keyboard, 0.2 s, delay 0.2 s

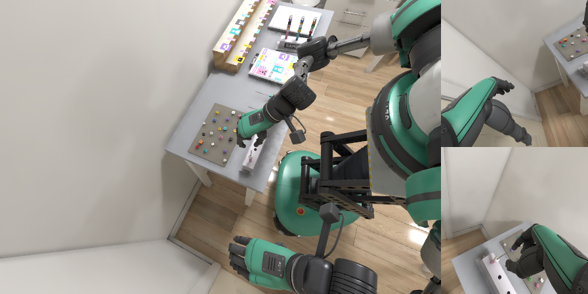R 37 571 249, 0 100 -9, -100 -1 -7, 13, tips 15 28 124, 15 66 126, 6 44 72, -10 40 66, -22 40 58. L 42 521 -38, 0 100 0, 98 0 -22, 96, tips 15 12 123, 21 -106 124, 4 -106 125, -13 -107 122, -28 -104 102. Base. Camera 1537, -9 92 39, 100 10 0

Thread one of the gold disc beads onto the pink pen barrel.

-
